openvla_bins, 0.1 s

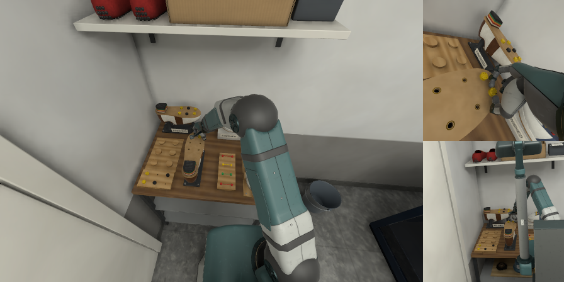R -63 -21 912, 0 64 77, -37 -72 59, 3, tips 6 34 106, 28 59 108, 6 45 69. Base. Head 5 50. Camera 813, 0 -64 -77

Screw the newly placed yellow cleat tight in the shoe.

128 128 128 128 128 128 0 130 127 128 128 128 128 128 128 128 128 128 128 128 128
